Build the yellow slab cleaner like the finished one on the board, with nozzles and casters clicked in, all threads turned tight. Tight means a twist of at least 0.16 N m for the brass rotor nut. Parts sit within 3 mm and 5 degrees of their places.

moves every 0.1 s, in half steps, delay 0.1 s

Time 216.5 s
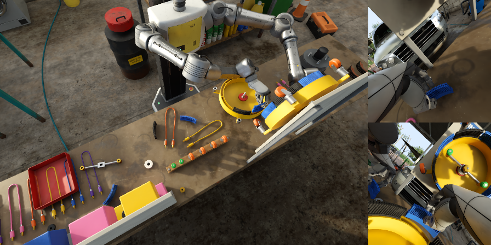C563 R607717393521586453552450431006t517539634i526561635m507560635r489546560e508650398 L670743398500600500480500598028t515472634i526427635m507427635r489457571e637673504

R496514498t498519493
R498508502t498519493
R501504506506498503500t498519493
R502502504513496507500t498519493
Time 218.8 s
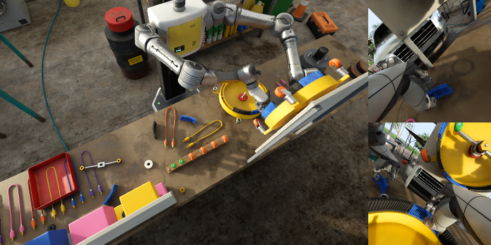C563 R607725390519596477553471421009t516537634i526563635m507561635r489546560e503656393 L670743398500600500480500598020t516468634i526431635m507432635r489457571e637673505

R498488500t500498500i500502500m500502500 Lt500497500i500505500m500505500
R498474500t499494500i500506500m500507500r500499502 Lt500497500i500505500m500506500
R494458501t499491500i500509500m500511500r500499505e498474502 Lt500497500i500505500m500506500
R473454497500496502500t499494500r500497507e479464488 Lt500497500i499505500m500506499
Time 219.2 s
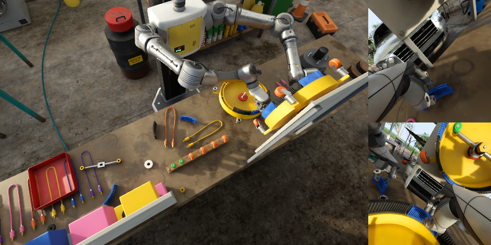C563 R607722390519596477553471421014t516535634i526565635m507564635r489546561e503655393 L670743398500600500480500598011t516465634i526437635m507439636r489457571e637673505

R449460492502490504500r500498507e452466469 Lt500501500i499505500m500500499
R418470483504484504500r500499505e418468449
R391478478504478504500r500500504e393470439 Lt501492498i499502499m499504498
R377486477505476506500e379476441 Lt502483495i499504497m499508497r500500497
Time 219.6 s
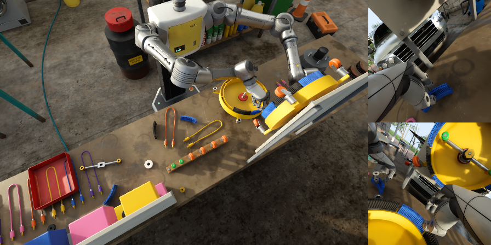C563 R597714389518596480559472424028t515529634i526573635m507573635r489543569e492646386 L670743398500600500480500598009t516466634i525441636m507441635r489457571e637673504

R375490478505476506500e372480450 Lt502478493i498507497m499511496
R377494479507476505500e369484460 L498496502t502480493i498509496r500500497
R377496477507476507500 L498492502t501481493r500500497
R377498477505476508500 L496486502t501481493m499510495r500500497
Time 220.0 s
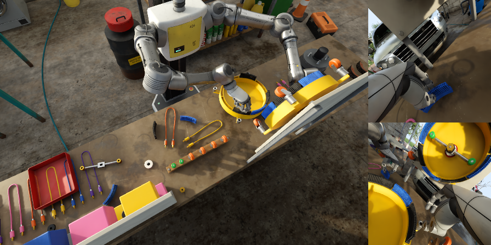C563 R572712384519597485572476435028t515529634i526573635m507573635r489543571e464641376 L670743398500600500480500598005t516463634i525441635m507442635r489457568e637673505

R375500478505476508500e362490491 L496482500t501481494r500500497
R375502478505476508500e364486503 L498474500t501481494r500499497
R377504477505476508500e365486513 L496468502t501481494r500499497
R377506477503478508500e372482524 L491460507500504500500t501481493r500499497
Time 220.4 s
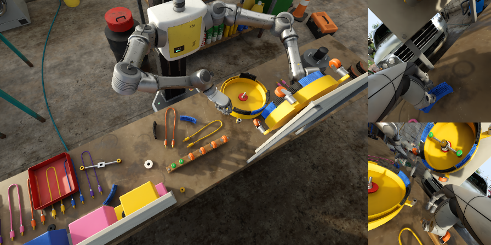C563 R546712380516598491583481448028t515529634i526573635m507573635r489543571e434639374 L670740398500600500480500598005t516463634i525441635m506443635r489456564e637672505

R375506478503478508500 L485452514500510500500t501481493r500499498
R375508478503476508500 L474436523500516500500t501481493
R377510477503476508500 L461422532500522500500t500482493r499499499
R379510479503476508500e410462558 L444414538500528500500t500482493r499498499e504452540
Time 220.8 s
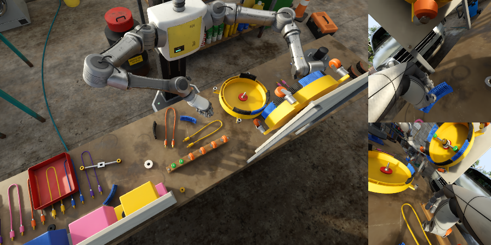C563 R520713375513599495592487463028t515529634i526573635m507573635r489543571e407636381 L667730401500600500486500599005t516462634i525441635m506442635r489455561e638666509

R379512479503476508500e424458561 L430412542500530502500t500482493e501450542
R383514479503478506500e434470558 L420420539500530502500t500481494e498458540
R387516476501478508500e443478551 L413430534500530502500t500481494
R387520476501478508500e443502545 L403442531502530502500t500482493i499508497m500511494
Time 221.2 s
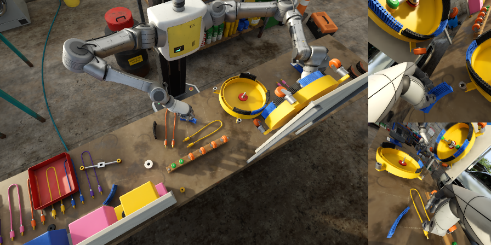C563 R495716371509600498597491479028t515529634i526573635m507573635r489543571e388630394 L653712409501600499507501600005t516463634i525441635m506443635r488453560e638656520

R385524480501478510500e440524541 L394448528502530502500t500481493
R385526482501478510500 L386458523502532502500t500481493
R394526484501478508500 L379464519500532502500t499481493
R410528486501480506500 L379472515500532502500t499481493
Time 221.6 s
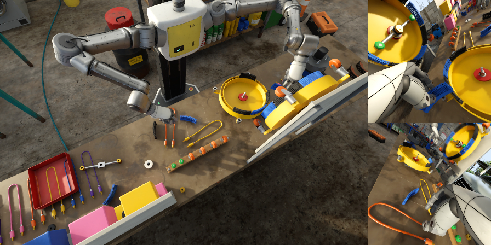C563 R470721366504600499600496495028t515529634i526573635m507573635r489543571e374634405 L632702415501600500529500596005t516463634i525441635m507443635r488453560e637650526

R426528488501484506500 L379478513500532502500t499481493
R447528492501488506500 L376486508502532502500t499481493
R467526496498490504500 L376490504502532502500t499482493e500494460
R482518498 L375494502500532502500t499482493
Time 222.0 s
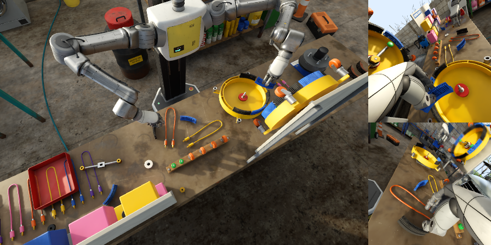C563 R454727364502600500600498507028t515529634i526573635m507573635r489543571e369637409 L606697417501600500550500586005t516463634i526441635m508443635r488453560e637649524

R492506499500498502500 L375498498500532502500t499482493
L374504492500532502500t499481493
L377512483500530502500t499481494
L390522472500530502500t499481494e487516403
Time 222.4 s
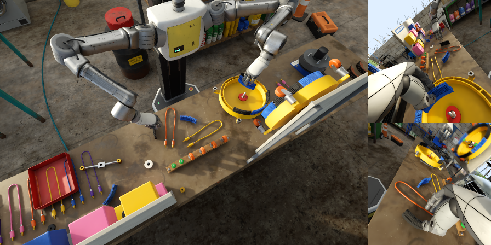C563 R452730363500600500600500509028t515529634i526573635m507573635r489543571e369637409 L580697417501600500569499572005t516463634i525441635m507443635r488453560e636649512

L411534459500528502500t499481494
L438540452500524502500t499481494i499507498
L469546455500520502500t499481493
L488542465498516502500t499481493
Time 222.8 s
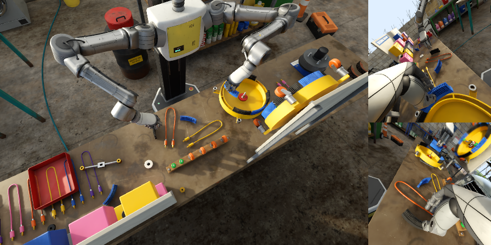C563 R452730363500600500600500509028t515529634i526573635m507573635r489543571e369637408 L560703409501600500582499557005t516463634i526441635m507443635r488453560e633654492

L498534480498510500500t499481493i498507497
L501520494498506500500t499481493
L502506500t499481493
Lt499481494
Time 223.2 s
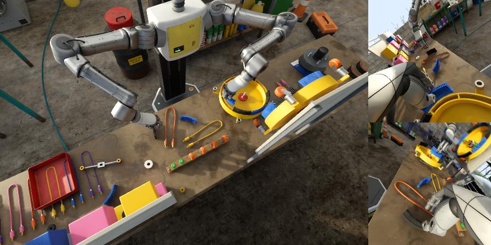C563 R452730363500600500600500509028t515529634i526573635m507573635r489543571e369637409 L558711403500600500587500549005t516463634i526441635m508443635r488453560e631660486

Lt499482494
Lt499482493
Lt499481493
R502498504 Lt499481493
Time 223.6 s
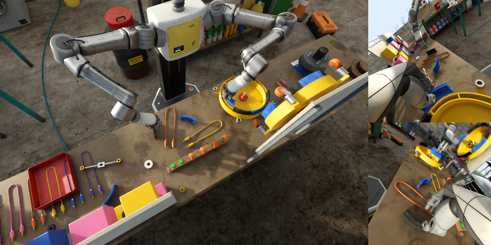C563 R452730363500600500600500509028t515529634i526573635m507573635r489543571e369637409 L559711403500600500587500549005t516463634i526441635m507443635r488453560e631660486

R505498506 L503500506t499481494m498512494
Lt499482494
R502496504 L502498504t499481494
Lt499481494
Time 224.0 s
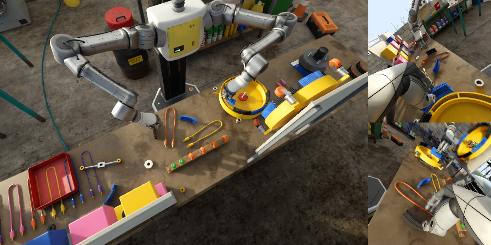C563 R452730364500600500600500509028t515529634i526573635m507573635r489543571e369637408 L559711403500600500587500549005t516463634i525441635m506443635r488453560e631660486

Lt499481494m500511494
R500500504 Lt499481493
R498508504 L500500504498504500500t499481493i499506498
R497518506 L501500506494510501500t499481493
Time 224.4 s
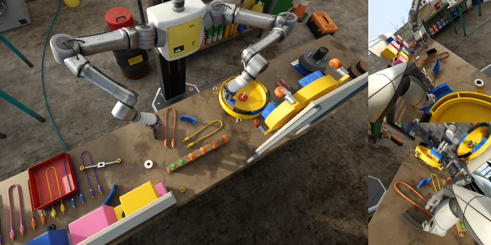C563 R452730364500600500600500509028t515529634i526573635m507573635r489543571e369637408 L559711403500600500587500549005t516463634i525441635m507443635r488453560e631660486

R497532506500498500500 L501498506492512503500t499481493
R495544507 L501498506492510505500t499481493
R497544506e521502476 L505504510483506512500t499481493m498512493
R499538506 L512514515472502519500t499481493
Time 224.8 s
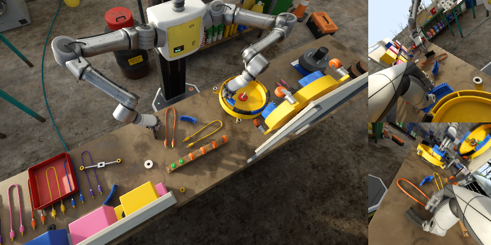C563 R452737364500600500599500510028t515529634i526573635m507573635r489543571e371638406 L559711403498600495590504542005t516463634i526441635m508443635r488453560e632662487

R500524504498500502500 L514520517470500521500t499482493
R498514504 L510526515476500519500t499482493
R500506502 L505526508485500512500t498481494
L500524504t498481494m499511494e501516508
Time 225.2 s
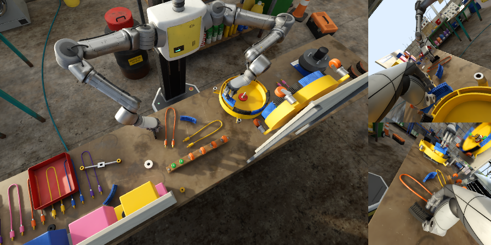C563 R451743365499600500599501510028t515529634i526573635m507573635r489543571e373639403 L560715405484596476589524539005t516463634i526441635m507443635r488453560e636671500

L498518502t498481494
L498510502t498481494
L499506506504502496500t498481493
R500496504 L499504510507504489500t498481493
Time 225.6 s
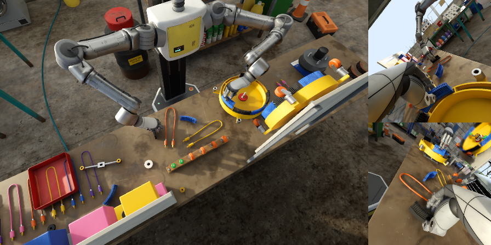C563 R451744365499600500599501510028t515529634i526573635m507573635r489543571e374639403 L560719405483595474588527538005t516463634i526441635m507443635r488453560e636673501

L492504505512504483500t498481493
L488504497516500478500t498481493
L487506491520498480500t498481493
L491506491521498486500t498481494
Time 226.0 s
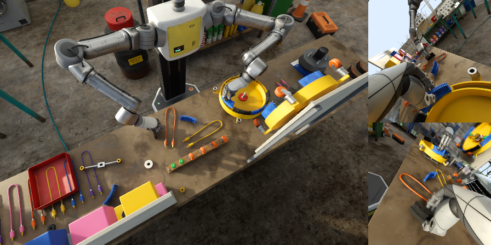C563 R451743365499600500599501510028t515529634i526573635m507573635r489543571e374639403 L560721405493598482591514538005t516463634i526441635m507443635r488453560e635670495

L497506494517500494500t498481494
L502506496510500501500t498481494
L502508498504498504500t498481493
L502510500t498481493
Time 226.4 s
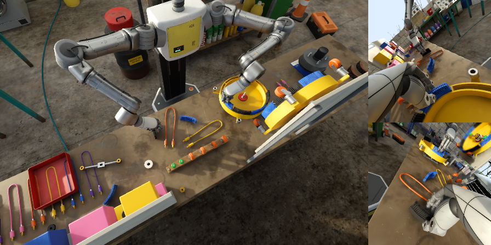C563 R451743365499600500599501510028t515529634i526573635m507573635r489543571e374639403 L559723404499600494592503540005t516463634i526441635m507443635r488453560e632668487

L500506502500498500500t498481493
L500502502t498481493
Lt498481493m498512493
Lt498481493
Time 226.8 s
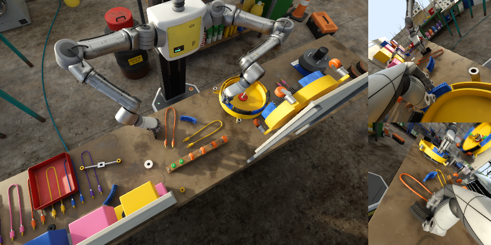C563 R451743365499600500599501510028t515529634i526573635m507573635r489543571e374639403 L559724403498600495591504541005t516463634i526441635m507443635r488453560e632669487

Rm500499500 Lt498485495i499505498m499510495
R500498504500498498500t501504500i500497500m500495500 L500498502t499494498i500502499m501504498
Lt500501500i500499500m501500500
Ri500496500m500495500 Lm501499500
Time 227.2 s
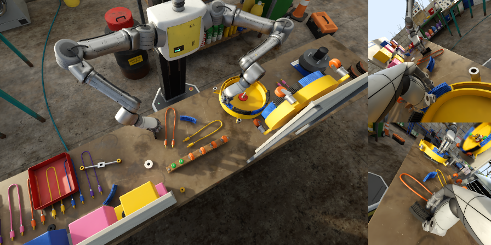C563 R451743365500600500599500511026t515529634i526572635m507571635r489543571e374639403 L559724403498600495591504541005t516464634i526441635m506443635r488453560e632669487

R500496502t500503500i500496500m500495500 Li500499500m501499500
Rm500495500 Lt500500499i500499500m501499500
Rt500503500i500496500m500495500 Lt500502500i500497500m500498500
Rt500503500i500496500m500495500 L500494502t499506500i500492500m500492499r500501503
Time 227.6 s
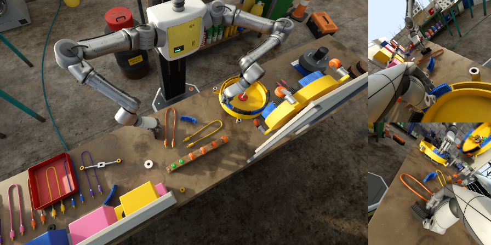C563 R451743365500600500599500511016t516534634i526567635m507565635r489543571e373639403 L559724403498600495591504541009t516465634i526439635m507441636r488453560e632669487

Rt500503500i500496500m500495500 L500488502t499509500i500489500m500487499r500501505
Rt500503500i500496500m500495500 L500474502t499507500i500491500m500488500r500501506
Rt500501501i500496501m500499500 L500460504500498500500t500502500r500501506
Rt500499500i500496500 L503454508500484500500t500499500r501501505e503468510
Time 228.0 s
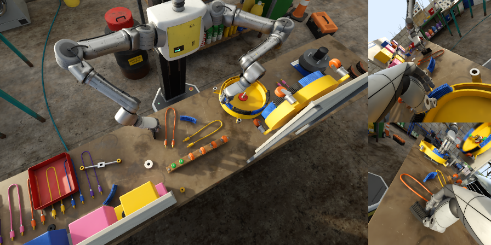C563 R451743365500600500599500511009t516536634i526563635m507559636r489543571e373639403 L559722403498600495591504541028t515473634i526429635m507429635r489454565e632668487

Rt500501500i499499500m500498499 L509454511502466500500r501502504e506462521
Rt501509497i499497498m499494498r500500499e502506496 L523456522502450500500t500499500e511462545
Rt502517494i498495497m499491496r500500497 L536456532502440500500
R500494502t502522492i498492496m499490495 L543462540502434500500
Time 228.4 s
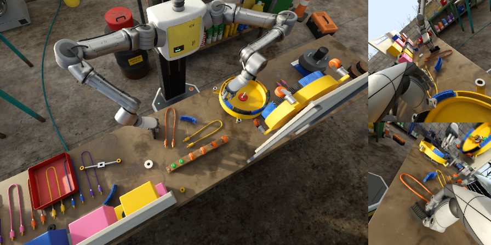C563 R451743365500600500599500511007t516536634i526560635m507558636r489543571e373639403 L561712405500600496580503560029t515472634i526427635m507427635r489456571e634660493

R500492502t502520493r500500497 L547468543504434500500
R500488502t501519494i498491497r500500497 L547476545504434502500
R502484502t501519493m499490495r500500497 L547480543502436502500
R502476504t501518493i499491497r500500497 L543484540502444502500
